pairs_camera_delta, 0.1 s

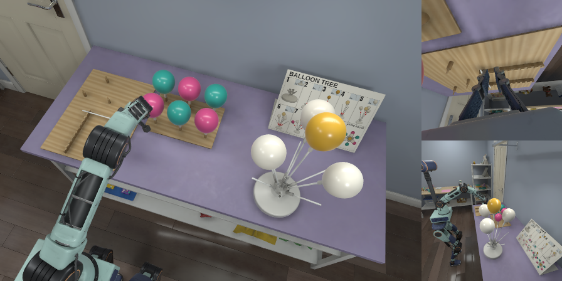R -404 -68 1318, -53 18 83, -27 89 -37, 17. Base. Camera 1225, 5 -49 -87

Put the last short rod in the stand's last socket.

position x=-46 y=-27 z=+14 rotation rx=-1.3 ry=-3.4 rz=+2.5 | base forward=+0 left=+0 turn_left=+0.0
